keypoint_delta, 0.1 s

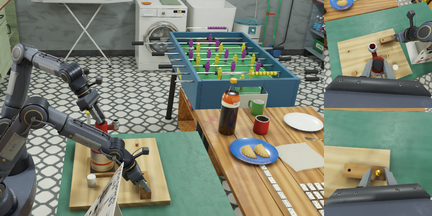R -24 961 1195, 51 84 16, 31 0 -95, 38. L -221 763 1368, 52 84 -13, -24 0 -97, 31. Base. Camera 1041, 2 46 89, 100 -5 0

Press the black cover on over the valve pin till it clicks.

R500500500499500499499500499 L499498500508500529494500470 B500500500
